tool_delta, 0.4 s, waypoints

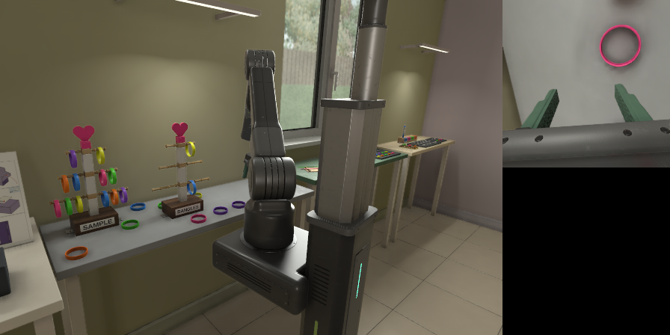R 12 442 1371, -21 96 20, 72 29 -63, 76. Base. Camera 522, 1 27 96, 100 -3 0

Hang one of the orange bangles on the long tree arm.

R635552515464545507500 B500500500
